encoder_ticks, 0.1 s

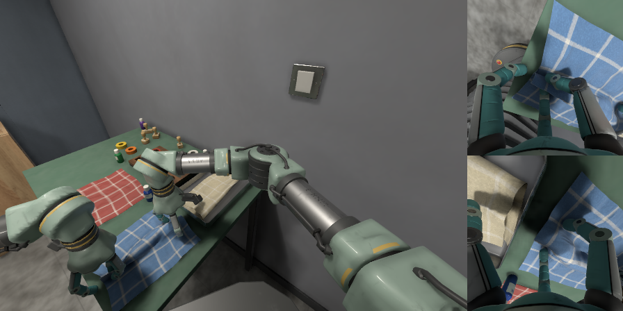R joints 84 5 -90 79 -135 113 93, 512 28 18, 0 -7 -100, -56 83 -6, 107, tips 0 -103 135, 35 20 146, -37 18 146. L joints 83 47 -91 120 -128 106 44, 410 204 16, -5 -1 -100, 100 8 -5, 24, tips 0 9 146, 35 -21 146, -7 -6 146. Torso joints 262. Base. Head -19 35. Camera 110 -27 535, 78 -27 -57, -32 -95 0
2998,2101,1029,2945,517,3334,3106,107,0,-103,135,35,20,146,-37,18,146,2987,2582,1016,3415,586,3253,2551,24,0,9,146,35,-21,146,-7,-6,146,262,0,0,2048,1835,2442

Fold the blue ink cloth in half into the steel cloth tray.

2998,2099,1027,2943,519,3335,3104,98,0,-103,135,26,15,148,-27,16,148,2986,2582,1015,3415,587,3253,2550,9,0,4,144,36,-21,146,-4,-2,144,262,0,0,2048,1835,2442
